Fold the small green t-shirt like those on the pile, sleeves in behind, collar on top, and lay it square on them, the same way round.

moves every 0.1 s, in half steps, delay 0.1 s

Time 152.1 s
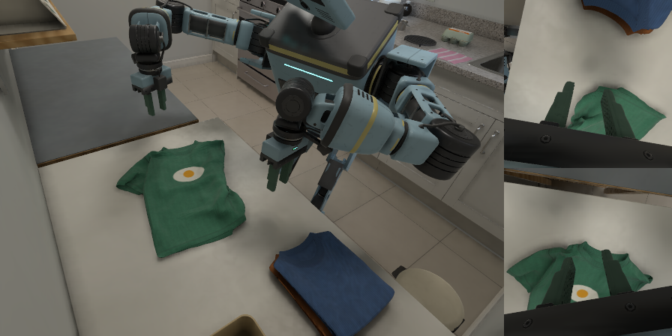C540 R434626462500600500560500580036e437576540 L519625380494600493428491431037e596586367

B515531447
B513528452
B512524457
B510521463
R498500501 B508517470
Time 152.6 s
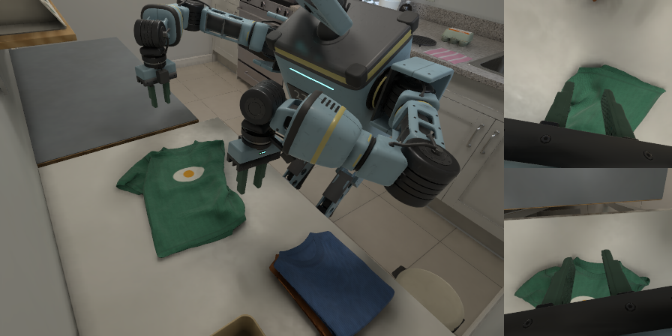C540 R435626472500600500572500569036e449576548 L505625377493600494418491443037e580586352

B506513477
B504509485
B502505493
hold
hold
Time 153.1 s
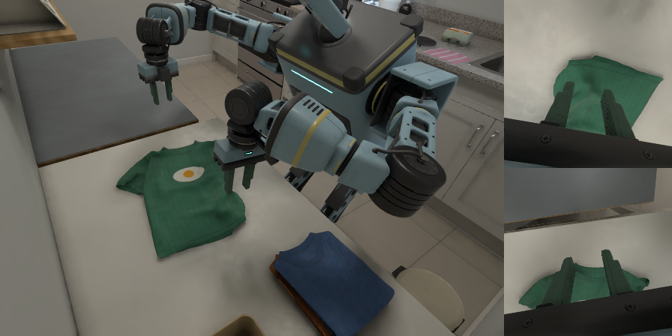C540 R435626476500600500576500564036e455576551 L499625377493600495415491449037e571586346

hold
hold
hold
R501504483500504500500 L488504491
R500508465500508500500 L474508483501502497500
R499512454500510500500 L465516476502504496500
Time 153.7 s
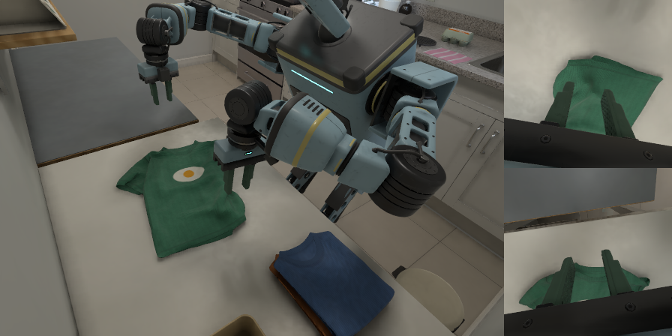C540 R436627474500600500578500563036e454576547 L497626376493600495414491449037e569587347

R498516450500510500500 L461520474
R501522446500512500500 L459524473502504499500
R500526444500512500500 L458526472502504496500
R500530444500514500500 L458532472502504496500
R499532447500514500500 L459536473502504496500
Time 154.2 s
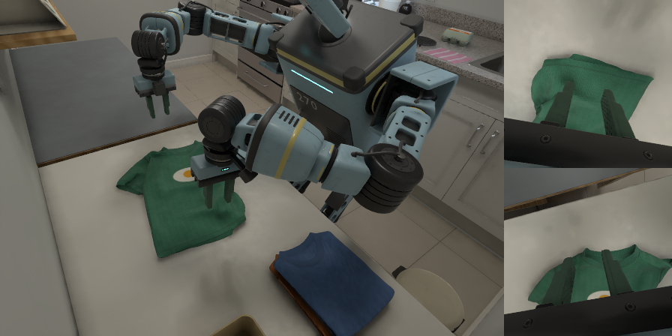C540 R435633459500600501584500554036e451577533 L486632368497600498413496452037e561589351

R499536452500512500500 L462538476
R500536456498512501500 L466538478502502499500
R500540461498510501500 L470540481502504499500
R501540467500508500500 L475540482
R501538474500506500500 L480538486499502498500
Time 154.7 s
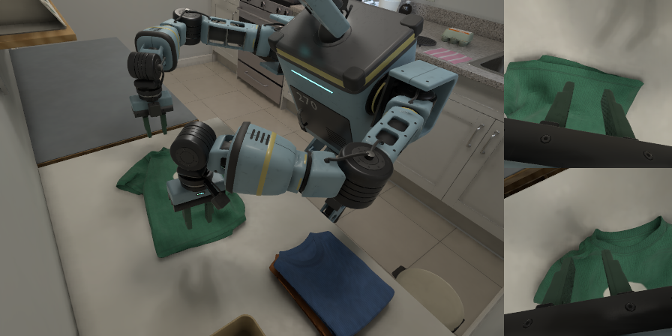C540 R435642448500600500589500545036e450581523 L477641363499600500411499454037e554593356

R499532479500504500500 L485532490
R500518488 L490518494500500500500
R501504497498502501500
R500500500e500494500
hold
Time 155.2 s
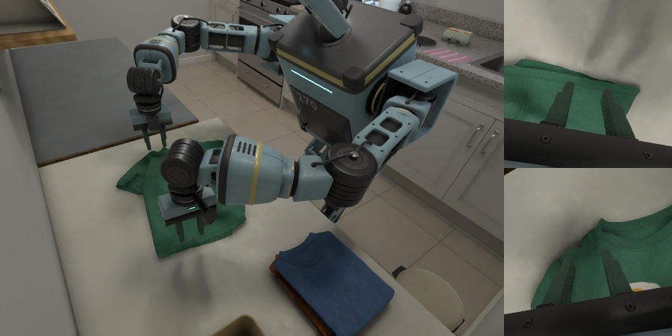C540 R435648443500600500591500541036e450583519 L474648360500600500411500455037e551596359

hold
R501506502 L498508501
R500512504 L492512502
R500516504 L490516503
R499518503 L490518503
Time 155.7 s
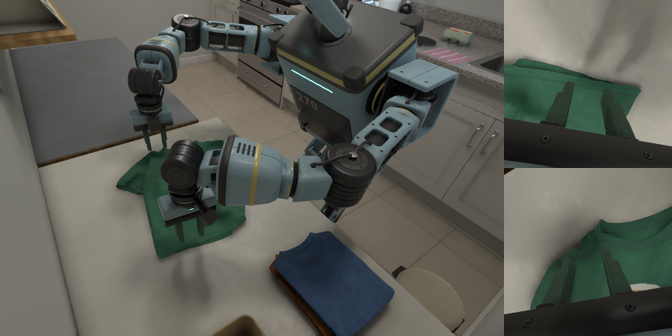C540 R435650443500600500591500541036e450584519 L473650361500600500411500455037e550597360

R499522503 L493520500
R499522503 L493522500
R500522500 L497522502
R500520500 L499522503
R500518500 L500518500
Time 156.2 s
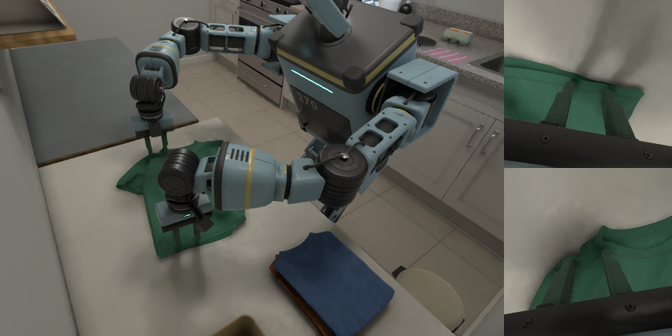C540 R435656444500600500591500541036e450587519 L471656361500600500411500455037e548599362

R500516500 L499514498
L500508500
hold
hold
R500504500502500499497 L500506500502500499497
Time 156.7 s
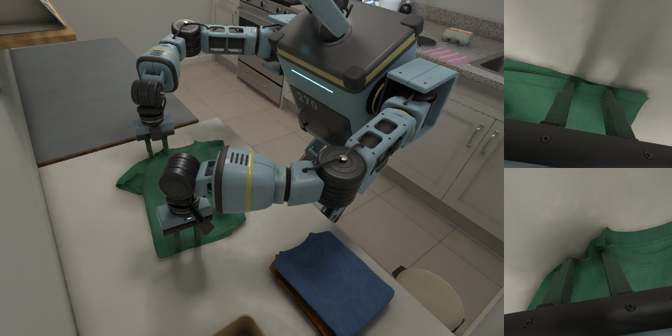C540 R435658444500600499591500541036e450588519 L471658361500600500411499455037e548600362

hold
R500504500500500500497 L500506500500500500497
hold
R500504500500500500497 L502506499500500500497
hold
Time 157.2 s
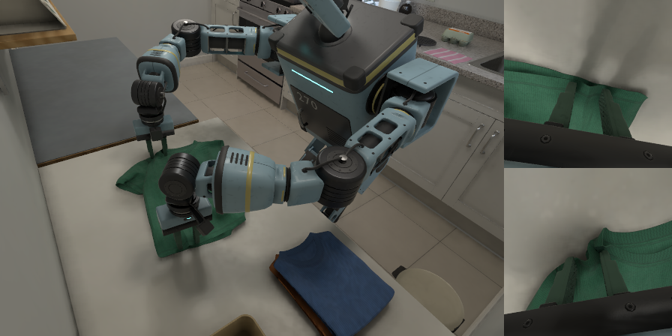C540 R435658444500600500591500541028e450588519 L471658361499600500411499455029e548600362

R500504500502500499497 L502506499501500497497
hold
R500504500500500500497 L499506498500500500497
hold
R500504500500500500497 L502506499500500500497
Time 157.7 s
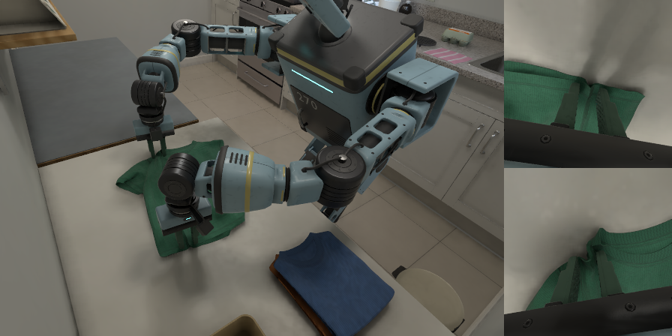C540 R435658444500600500591500541023e450588519 L471658361500600500411500455023e548600362

hold
R500504500502500499497 L502506499500500500497
hold
R500504500500500500497 L500506500501500497497
hold
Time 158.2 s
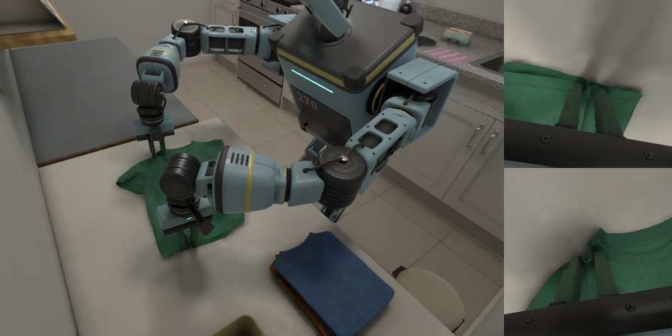C540 R435658444500600500591500541015e450588518 L471658361500600500411500455016e548600362

R500504500500500500497 L500506500500500500497
hold
R500504500500500500497 L501506497500500500497
hold
R500504500501500497497 L502506499500500500497
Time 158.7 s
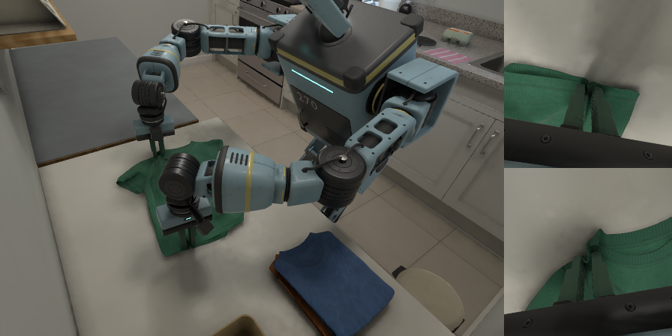C540 R435658444499600500591501541011e450588519 L471658361500600500411500455010e548600362

hold
R500506500500498500497 L500506500502500499497
hold
hold
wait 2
R500506500502500499508 L502506499499500498508
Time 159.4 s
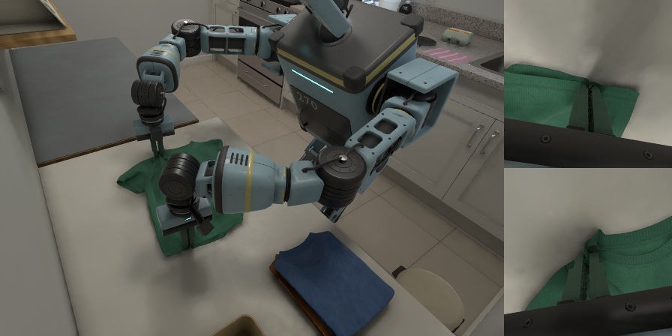C540 R435658444500600500591500542006e450588519 L471658361500600500411500455003e548600362

R500504500502500499504 L502504499499500498504
R499494503500500500504 L501496497
R498480504 L503484494
R498466504 L506470494
R500460504 L507460496
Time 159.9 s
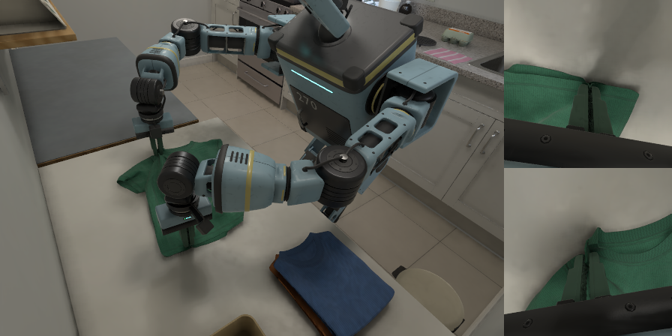C540 R435654444500600500591500542006e450586520 L472654360500600500411500455003e549598361

R502456503 L509456495
R502452503500498500500 L509454495
R504450502 L511452496500498500500
R504452502502498499500e503472501 L511454496
R504456500502498499500 L512456497
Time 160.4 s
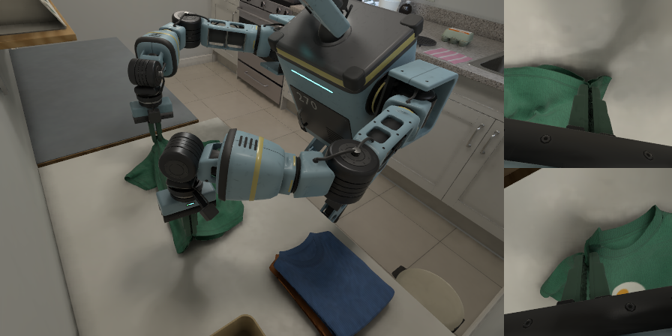C540 R436641445500600500590500543006e451580521 L474641359500600500411500454003e551592359

R503460498500496500500 L512458497
R503466498 L511464498500498500500
R503470498 L509470499
R502482499 L507482500
hold
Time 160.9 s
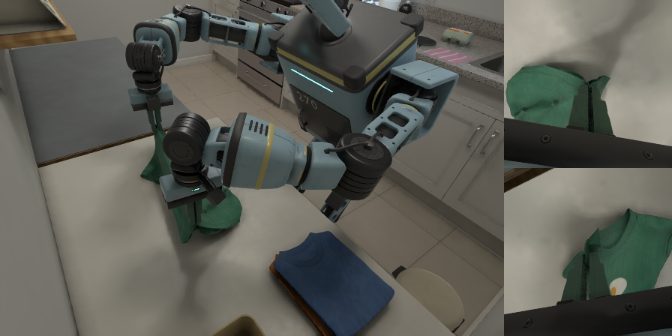C540 R437633445500600500589500545006e451576521 L477633359500600500411500454003e553588357

hold
hold
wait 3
R502488499500498500504 L504488500
R503474498 L509474499500498500500
R506464499500498500500 L513464499
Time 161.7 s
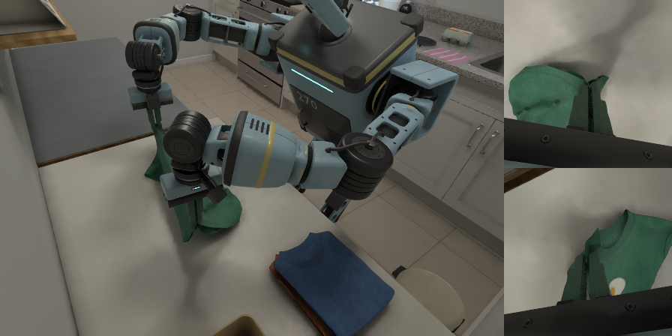C540 R437632445500600500589500545006e451576521 L477632359500600500411500454003e554588356

R506464499500498500500 L515464498500498500500
R505460497500498500500 L517460497500496500500
R505454497500496500500 L518456499
R508452498 L519452500501498497500
R508450498500496500500 L519448500499496498500e514462496
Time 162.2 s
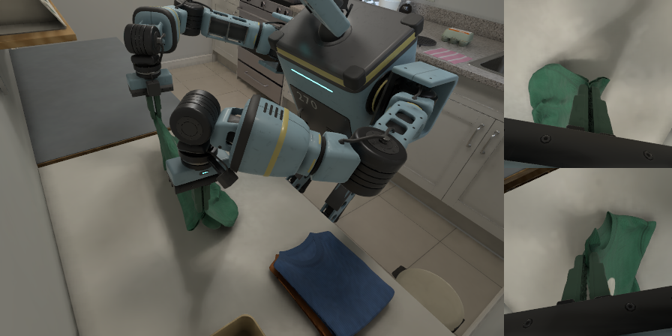C540 R438621444500600500588500547006e452571520 L481621359499600500413499451003e557583354

R505446497500496500500 L518446499500496500500
R505444497500496500500e506486494 L521444499500496500500e518452499
R505444497500496500500e511470491 L521444499500496500500e521446499
R505442497 L521442499500496500500e520450502
R507438496500496500500 L519440500e513452506
